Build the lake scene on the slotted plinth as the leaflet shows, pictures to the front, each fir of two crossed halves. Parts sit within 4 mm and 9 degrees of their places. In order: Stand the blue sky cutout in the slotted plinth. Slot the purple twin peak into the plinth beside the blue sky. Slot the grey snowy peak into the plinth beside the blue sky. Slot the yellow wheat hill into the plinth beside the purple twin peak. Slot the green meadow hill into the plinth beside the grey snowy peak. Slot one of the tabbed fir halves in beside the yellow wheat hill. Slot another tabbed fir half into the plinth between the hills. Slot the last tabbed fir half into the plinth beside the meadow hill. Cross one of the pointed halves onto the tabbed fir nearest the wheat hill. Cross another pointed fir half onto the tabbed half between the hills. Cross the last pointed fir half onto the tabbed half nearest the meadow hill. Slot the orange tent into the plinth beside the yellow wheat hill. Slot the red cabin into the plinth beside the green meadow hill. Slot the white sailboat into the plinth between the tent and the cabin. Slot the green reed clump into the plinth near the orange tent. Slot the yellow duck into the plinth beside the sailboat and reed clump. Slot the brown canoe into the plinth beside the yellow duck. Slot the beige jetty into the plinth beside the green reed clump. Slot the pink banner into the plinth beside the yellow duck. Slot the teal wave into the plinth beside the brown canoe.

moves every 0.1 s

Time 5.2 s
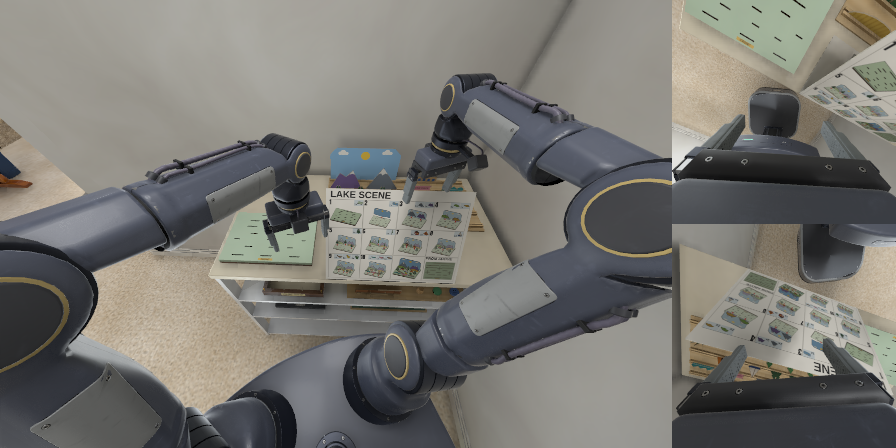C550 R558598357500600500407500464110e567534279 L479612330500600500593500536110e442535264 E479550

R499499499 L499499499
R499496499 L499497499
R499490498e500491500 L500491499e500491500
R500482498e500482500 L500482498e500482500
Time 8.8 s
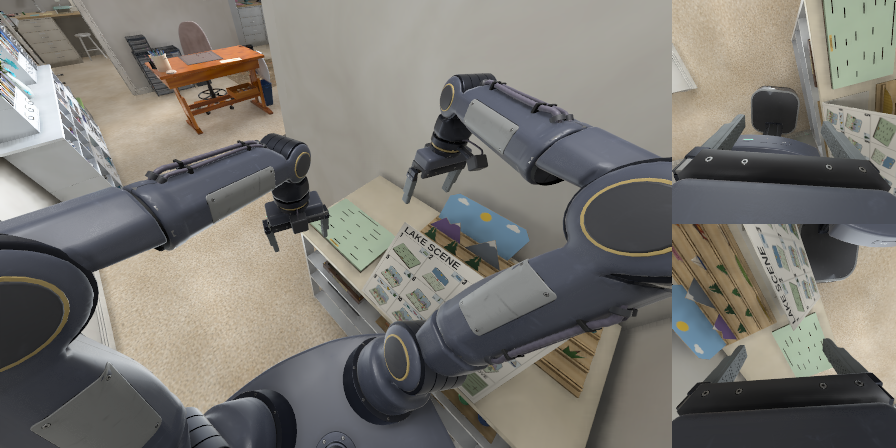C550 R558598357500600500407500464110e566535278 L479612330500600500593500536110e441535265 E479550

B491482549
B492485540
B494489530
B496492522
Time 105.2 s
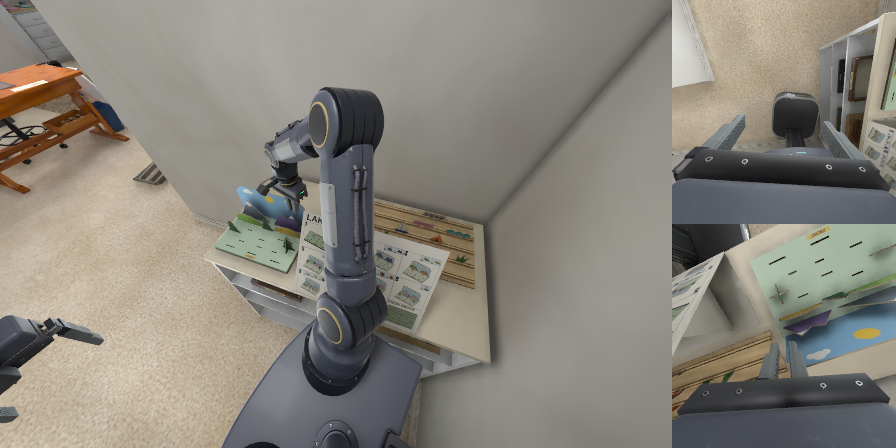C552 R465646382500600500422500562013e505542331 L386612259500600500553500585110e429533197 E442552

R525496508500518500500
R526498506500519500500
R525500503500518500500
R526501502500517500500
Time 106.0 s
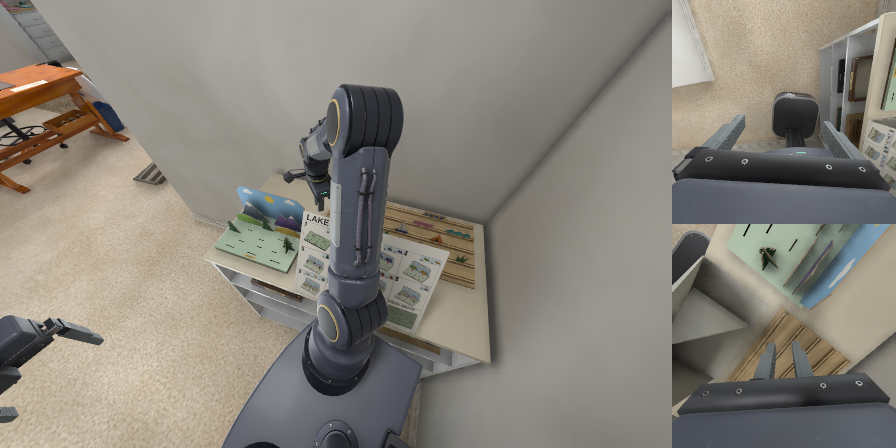C552 R487647386499600500464500593022e511540328 L386612259500600500553500585110e429533197 E442552

R529508496500518499500
R529509495500518500500
R530510494500518500500
R532512493500518500500
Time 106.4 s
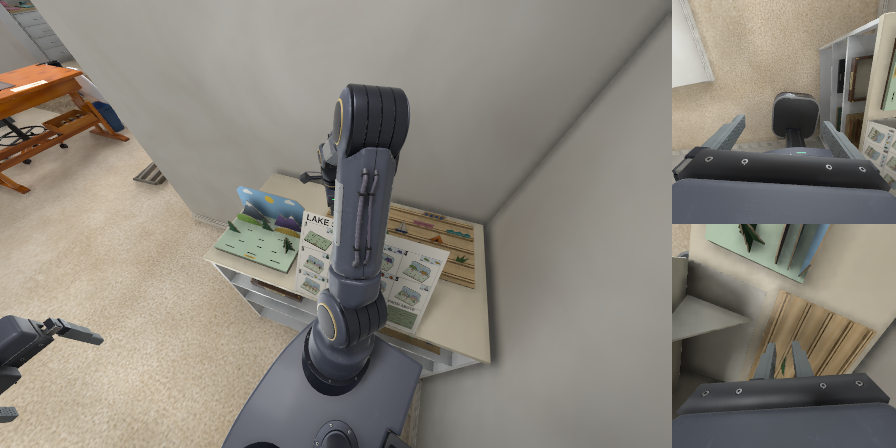C552 R499651384500600500491500600022e513540327 L386612259500600500553500585110e429533197 E442552

R532513492500518500500
R532514491500517500500
R532514490500517500500
R529513489500514500500
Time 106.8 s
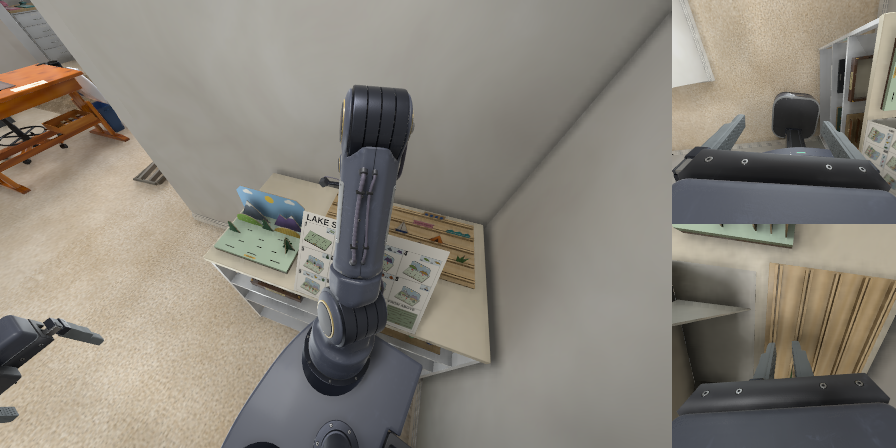C552 R513658381499600500517500599022e515541328 L386612259500600500553500585110e429533197 E442552

R526513490500512499500
R521512491500510500500
R518509493501508500500
R514507494
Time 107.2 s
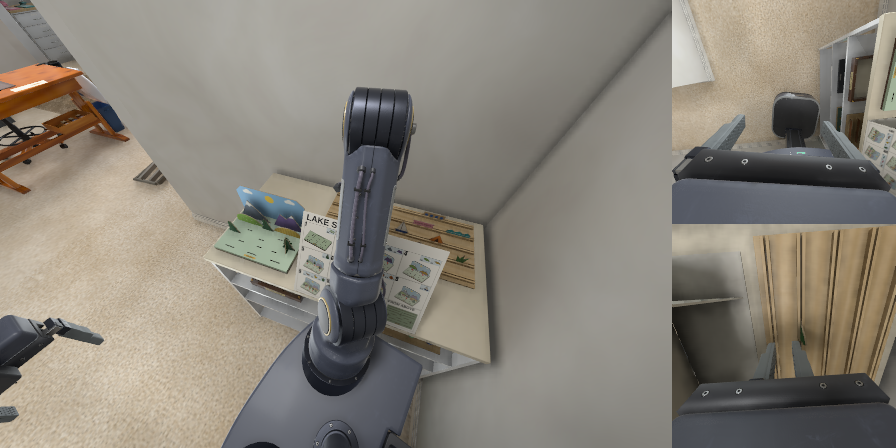C552 R523663377499600500532500595022e516542330 L386612259500600500553500585110e429533197 E442552

R508504495500502500500
R504502497
hold
hold
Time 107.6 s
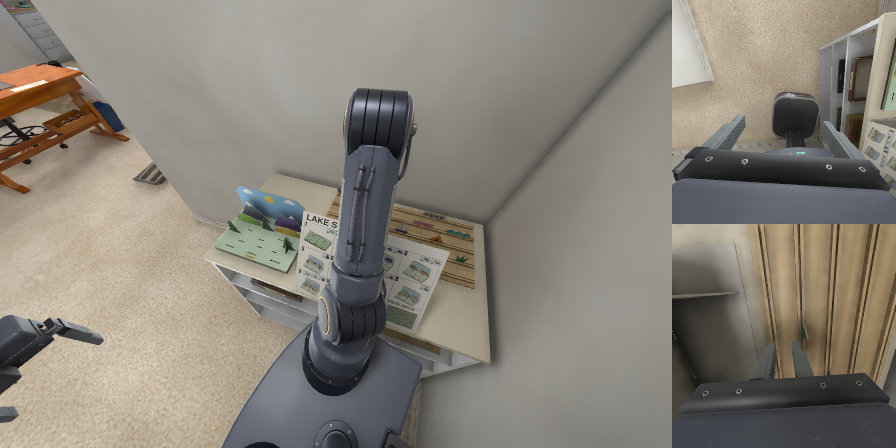C552 R525664376499600500534500594022e516542331 L386612259500600500553500585110e429533197 E442552

hold
R502501504
R504504510
R507507516e502510514
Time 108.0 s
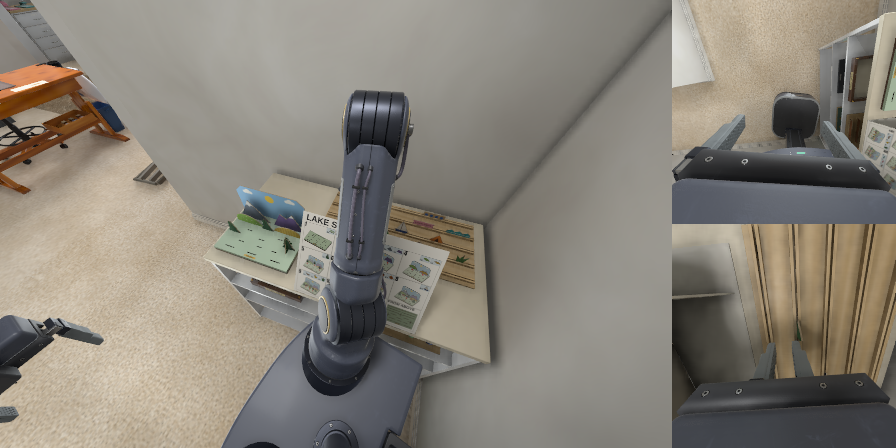C552 R526666380499600500534500594022e516544333 L386612259500600500553500585110e429533197 E442552

R508508519
R507511515
R504513508
R502511503
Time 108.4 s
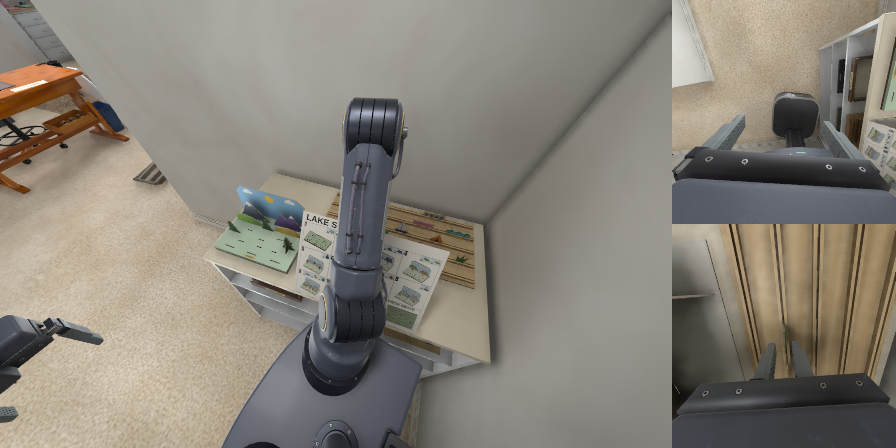C552 R528671386499600500534500594022e516549340 L386611259500600500553500585110e429533197 E442552

R501507500
hold
hold
hold
R500500498500499500478
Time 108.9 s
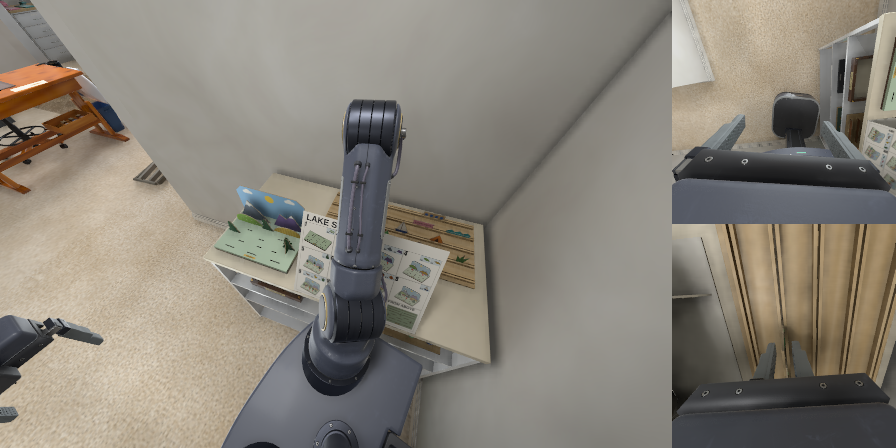C552 R528672386499600500534500594022e516550341 L386611259500600500553500585110e429533197 E442552

hold
hold
hold
hold
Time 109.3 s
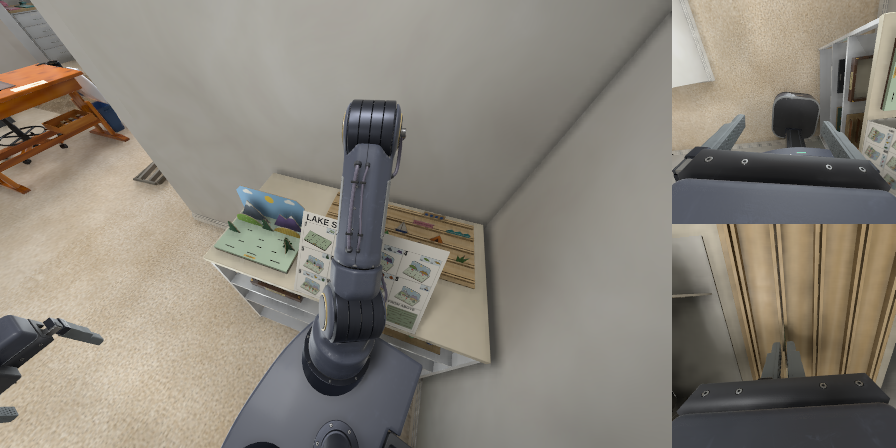C552 R528673386500600500533500594003e516550341 L386611259500600500553500585110e429533197 E442552

hold
R500495499
R500488499
R498479499500499500500
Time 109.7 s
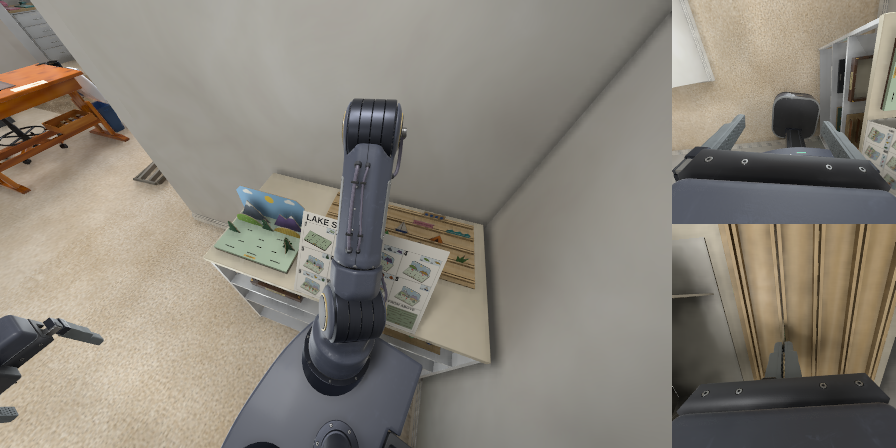C552 R528671386499600500533500594002e516549340 L386611259500600500553500585110e429533197 E442552

R493470499500497500500
R483466498500492500500
R472467496500487500500
R464471496500483500500
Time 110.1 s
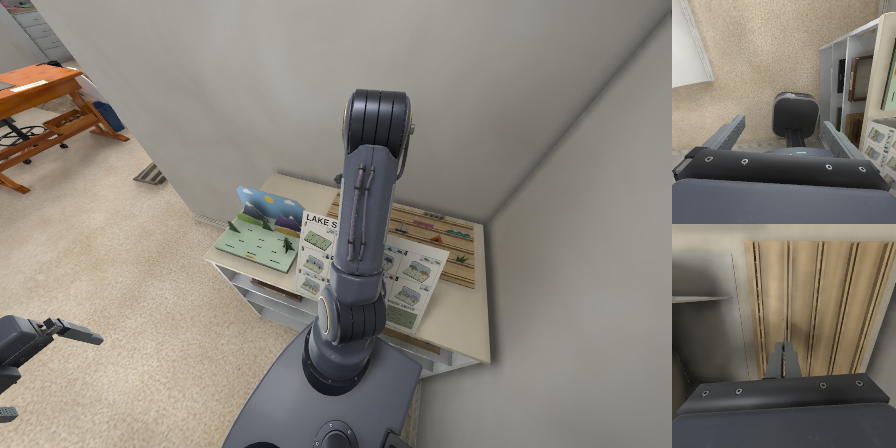C552 R521657385500600500522500597002e516542331 L386611259500600500553500585110e429533197 E442552

R460475496500481500500
R459480496500481500500
R459483496500481500500
R460485496500481500500
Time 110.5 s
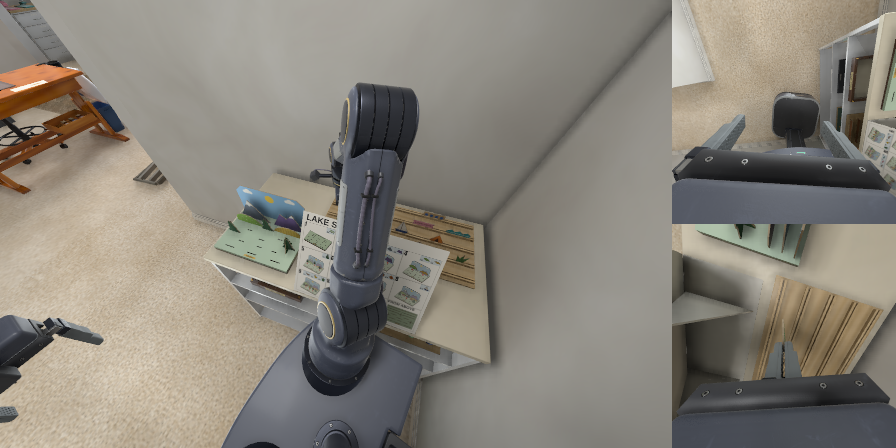C552 R504648384500600500494500600002e515539325 L386611259500600500553500585110e429533197 E442552

R461486496500481500500
R460487496500481500500
R461489497500482500500
R460490498500481501500
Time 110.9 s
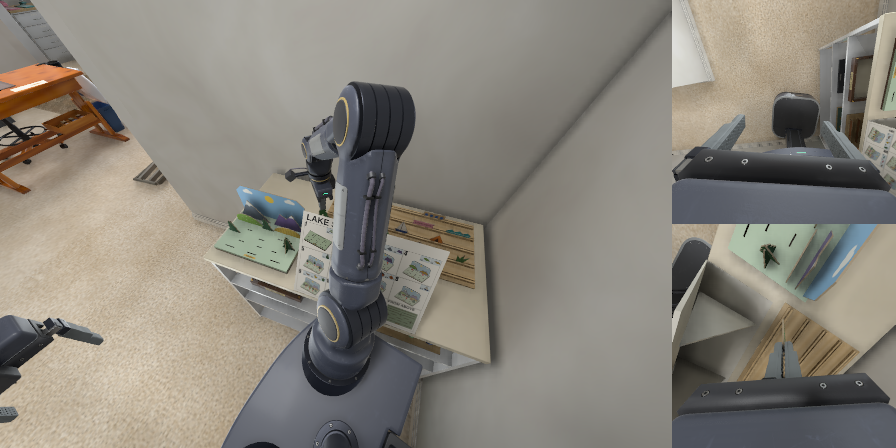C552 R486643383501600500466500594002e513539325 L386611259500600500553500585110e429533197 E442552

R459491498500481501500
R460492498500481500500
R460493499500481500500
R459494499500481500500
